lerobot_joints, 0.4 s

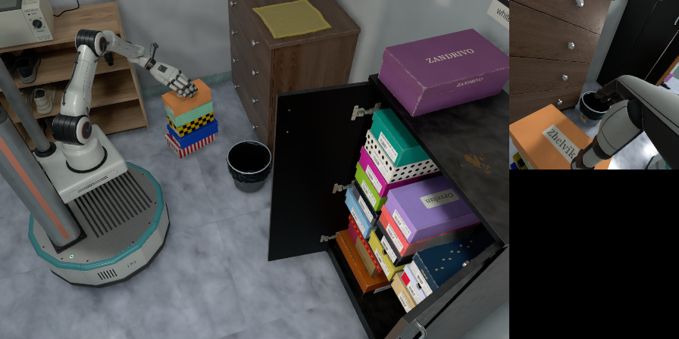R joints -40 51 84 -83 81 130, 686 255 492, 37 -13 -92, 30 -92 25, 136, tips 22 -18 174, 30 151 176, 6 151 177, -18 151 172, -40 149 145. Torso joints 176. Base. Camera -84 -1327 1870, 40 50 -77, 78 -62 0
{"j1.pos": -40.4, "j2.pos": 51.4, "j3.pos": 83.5, "j4.pos": -83.3, "j5.pos": 80.6, "j6.pos": 129.5, "grip.pos": 100, "thumb_x.pos": 21.8, "thumb_y.pos": -17.8, "thumb_z.pos": 174.1, "index_x.pos": 30.0, "index_y.pos": 150.7, "index_z.pos": 176.1, "middle_x.pos": 6.0, "middle_y.pos": 150.9, "middle_z.pos": 177.2, "ring_x.pos": -17.5, "ring_y.pos": 151.5, "ring_z.pos": 171.8, "little_x.pos": -39.8, "little_y.pos": 148.8, "little_z.pos": 144.7, "t1.pos": 176.1, "forward.pos": 0.0, "left.pos": 0.0, "turn_left.pos": 0.0}

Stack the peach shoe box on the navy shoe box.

{"j1.pos": -46.3, "j2.pos": 57.9, "j3.pos": 75.0, "j4.pos": -81.8, "j5.pos": 96.1, "j6.pos": 133.3, "grip.pos": 100, "thumb_x.pos": 21.8, "thumb_y.pos": -17.7, "thumb_z.pos": 174.1, "index_x.pos": 30.0, "index_y.pos": 150.6, "index_z.pos": 176.1, "middle_x.pos": 6.0, "middle_y.pos": 151.1, "middle_z.pos": 177.2, "ring_x.pos": -17.5, "ring_y.pos": 151.6, "ring_z.pos": 171.8, "little_x.pos": -39.7, "little_y.pos": 148.8, "little_z.pos": 144.7, "t1.pos": 176.1, "forward.pos": 0.0, "left.pos": -0.1, "turn_left.pos": 0.0}
